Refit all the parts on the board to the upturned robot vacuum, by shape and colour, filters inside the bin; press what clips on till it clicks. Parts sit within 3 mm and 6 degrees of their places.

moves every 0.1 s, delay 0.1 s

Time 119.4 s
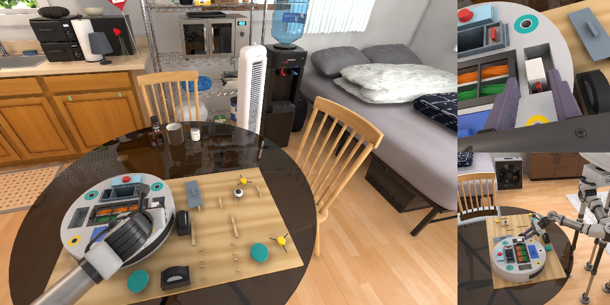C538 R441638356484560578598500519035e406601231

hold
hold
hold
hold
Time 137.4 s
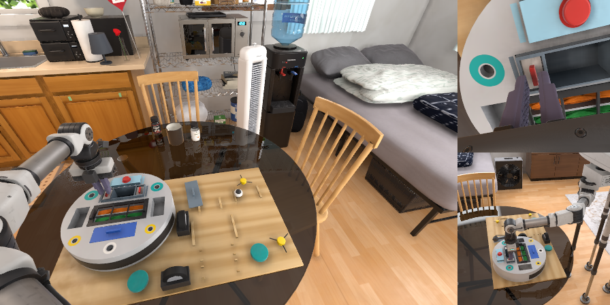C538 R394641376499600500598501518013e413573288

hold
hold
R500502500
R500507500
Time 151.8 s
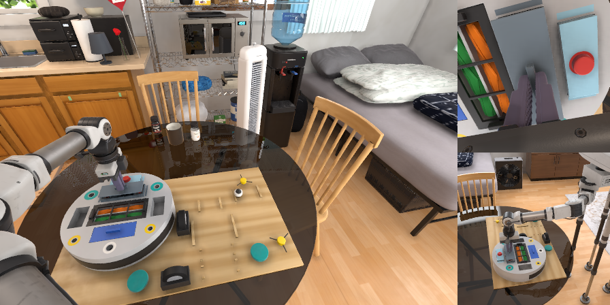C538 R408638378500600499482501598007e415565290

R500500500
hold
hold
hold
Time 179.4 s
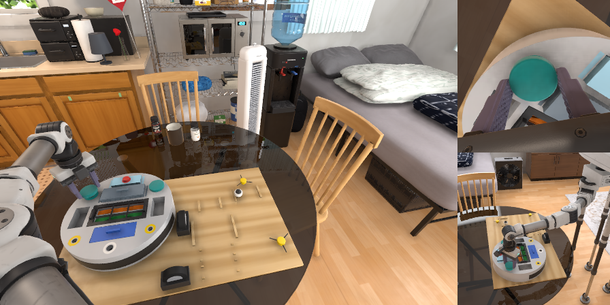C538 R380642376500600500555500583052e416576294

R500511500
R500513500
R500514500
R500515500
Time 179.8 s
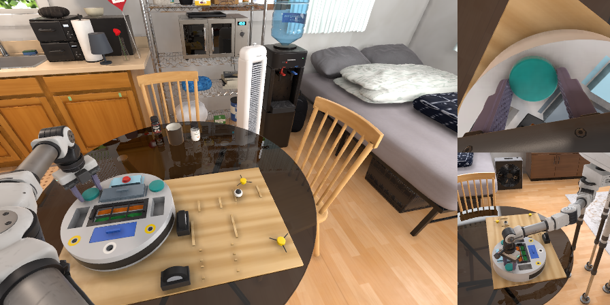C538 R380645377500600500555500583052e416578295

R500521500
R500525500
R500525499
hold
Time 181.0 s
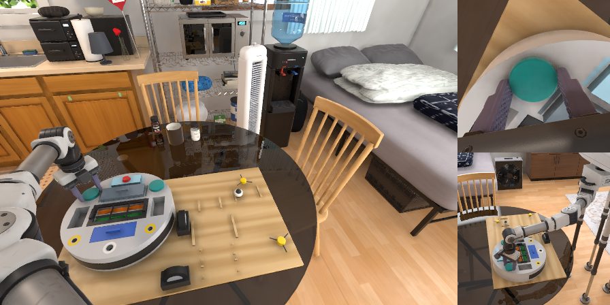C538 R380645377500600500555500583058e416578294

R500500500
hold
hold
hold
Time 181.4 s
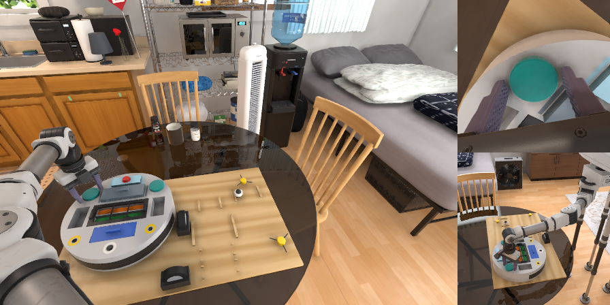C538 R380645377500600500555500583062e416578294

hold
hold
hold
hold
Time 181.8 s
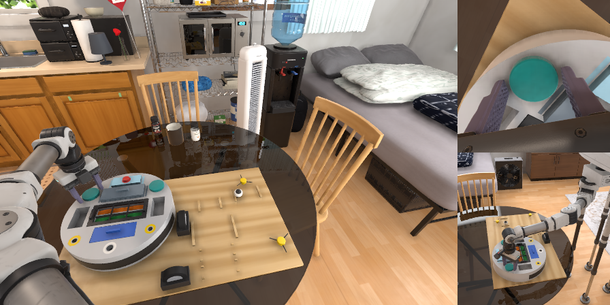C538 R380645377500600500555500583062e416578294

R501490500
R505480501500501500500
R515475504500502500500
R526477506500504500474
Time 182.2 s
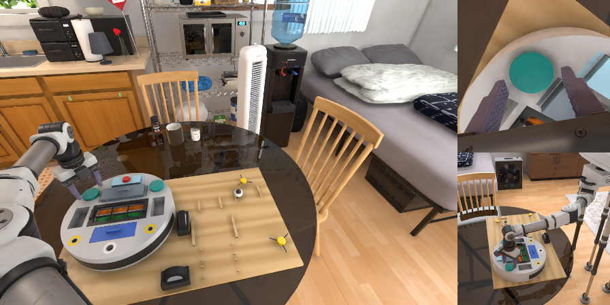C538 R383639377500600500556500583062e416574294

R539483510500506500500
R549488512500508500500
R556495514500508499500
R556499514500508499500
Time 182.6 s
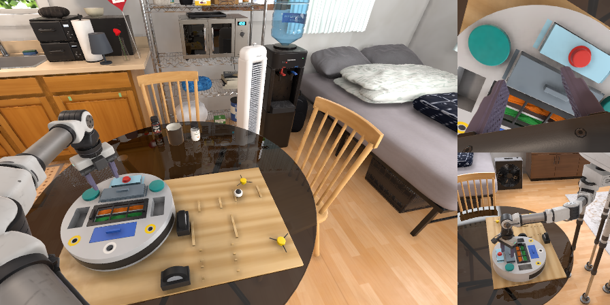C538 R401633382499600500564501577047e416569293

R556503513500509499500
R556504513500509500500
R556506514500509500500
R556507514500508500500
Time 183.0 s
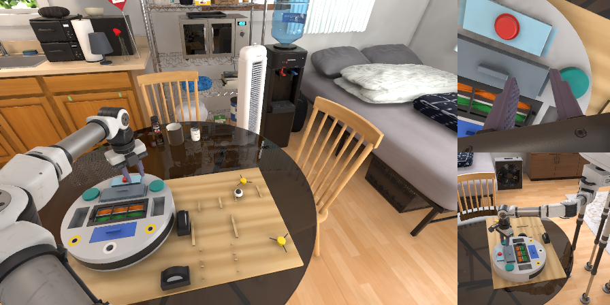C538 R424635387499600500573501568036e420568298

R556508513500508499500
R555508513500508499500
R555508513500508499500
R556509513500509500500
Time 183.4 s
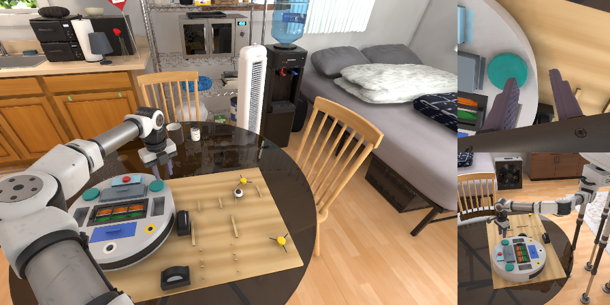C538 R447638393500600500581500559036e426569306

R556509513500509500500
R555509514500508500500
R554509514500508500500
R555509513500508500500
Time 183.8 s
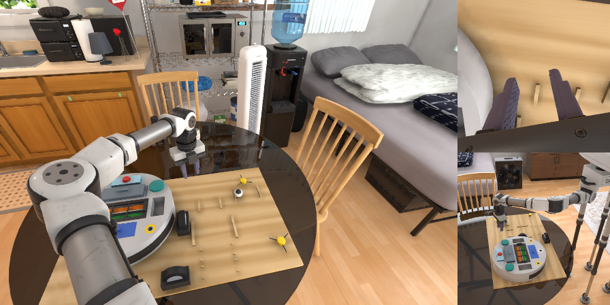C538 R470642399500600500587500549036e436571316

R555509513500509500500
R555509513500509499500
R555510513500508499500
R554510513500508500500
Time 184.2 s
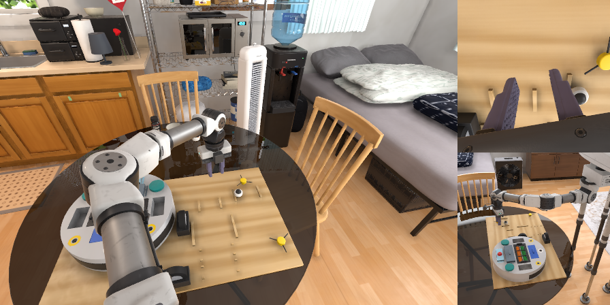C538 R496646405500600499593500537036e449574326

R551511512500508500500
R544511510501507500500
R532510508501505500500
R521509505
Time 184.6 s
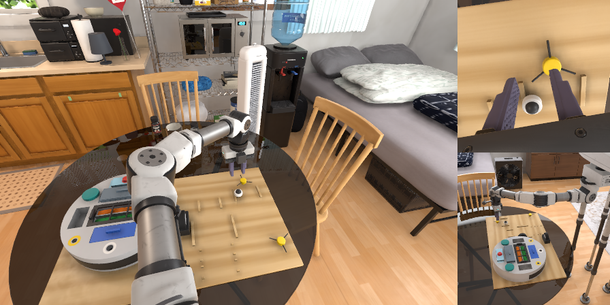C538 R511650408500600500596500529036e463578333

R511506503500501500500
hold
hold
hold
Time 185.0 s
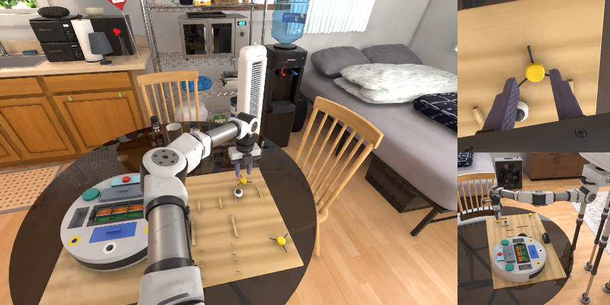C538 R514651409500600499596500528036e466579334

hold
hold
R500510500
R500520500
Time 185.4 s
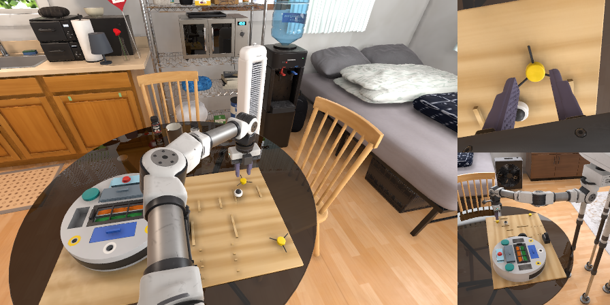C538 R514654409500600500596500528036e466580334

R501524500
R501518500
R500509500
R500503500
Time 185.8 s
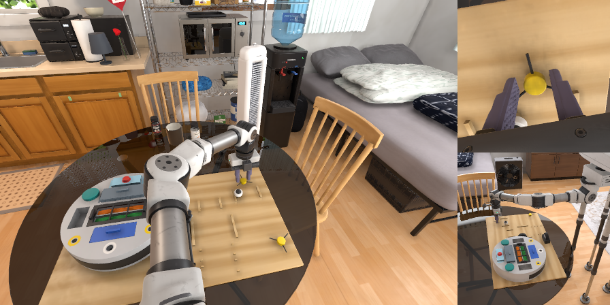C538 R514660409500600499596500528036e467584334

hold
R500500500500500500464
hold
hold
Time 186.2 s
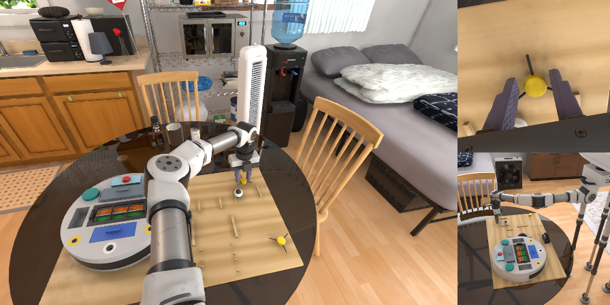C538 R514660409500600500596500528029e467584334

hold
hold
hold
hold
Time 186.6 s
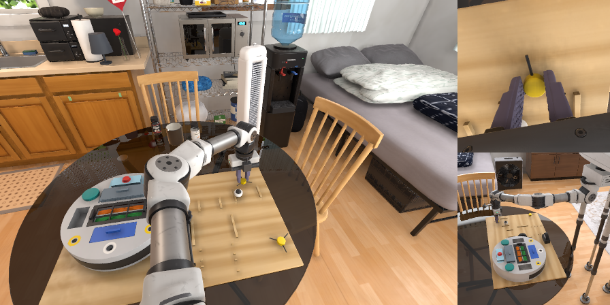C538 R514660409500600500596500528024e467584334

hold
R496492496
R490484491
R479479483
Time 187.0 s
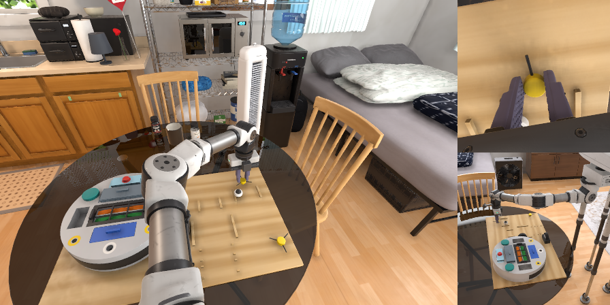C538 R511656407500600500596500528024e464581333

R470479475
R462481468
R459483465
R457485463
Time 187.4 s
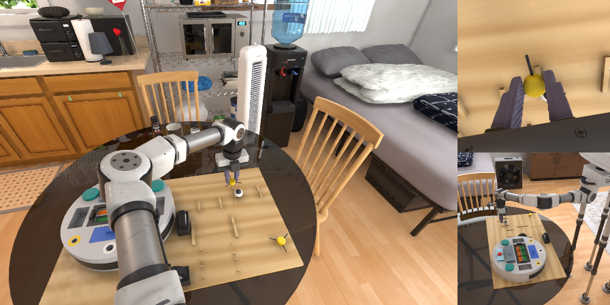C538 R498649395500600500596500528024e445574324

R456487462
R455488462e457490461
R456488462
R456488462
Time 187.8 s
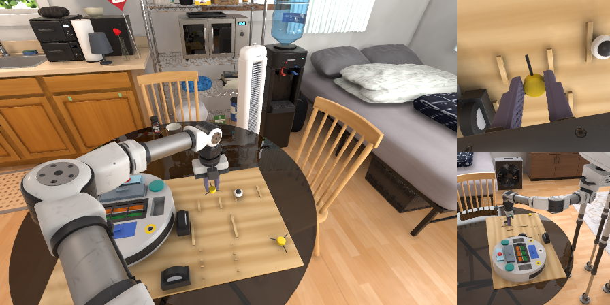C538 R480644380500600500596500528024e428568308

R456489462
R455490462
R455491463
R456492462
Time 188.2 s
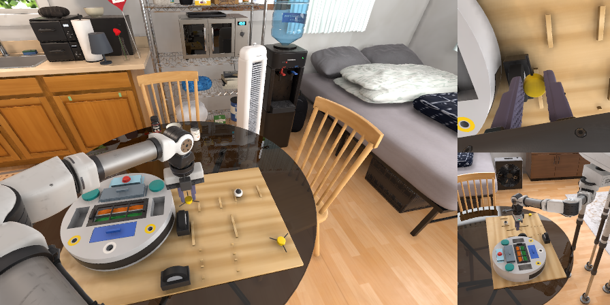C538 R462640364500600500596500528024e415564289

R457494463
R459497465
R463500469
R472504476
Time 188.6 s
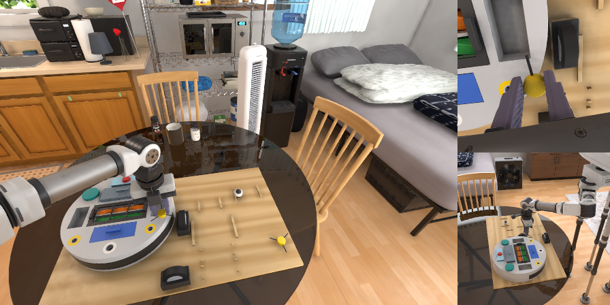C538 R445638350500600500596500528024e408562269

R482506484500500500500
R491505493
hold
R500501500
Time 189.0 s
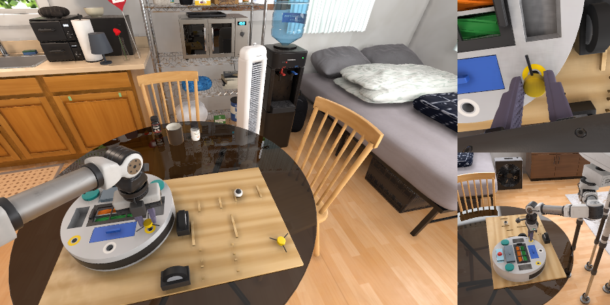C538 R440640345500600500596500528024e407562264

hold
hold
hold
hold
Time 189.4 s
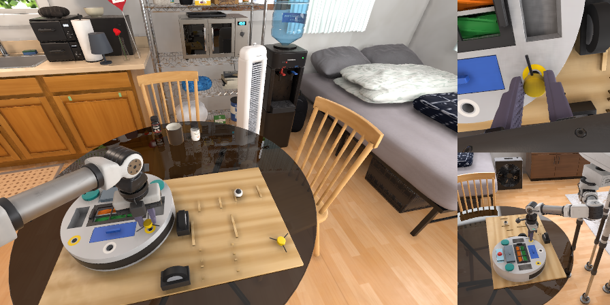C538 R440640345500600500596500528024e407562264

R500502500
R500505500
R500508500
R500509500
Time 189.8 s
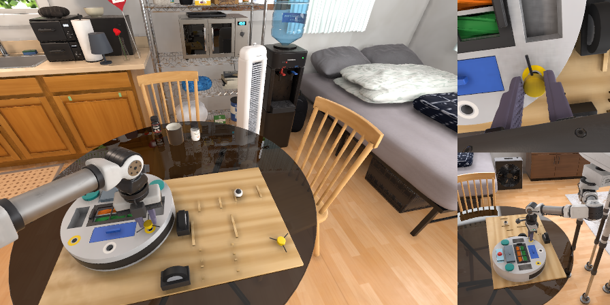C538 R440642345500600500596500528024e407563264

R500510500
R500510500
R500511500
R500511500
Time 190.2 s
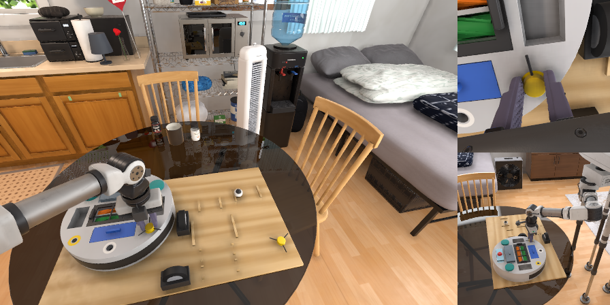C538 R440645346500600500596500528024e406565265

R500516500
R500519500
R500520500
hold
